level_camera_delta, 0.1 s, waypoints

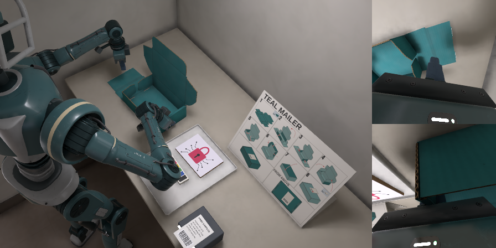R -82 1204 882, 43 83 36, -64 0 77, 9. L -305 1123 1135, 3 100 -4, -16 4 99, 0. Base. Camera 1234, -1 81 59, 100 2 0

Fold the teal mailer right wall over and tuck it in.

R512508486500501498496 L500502504499485499500 B500500500
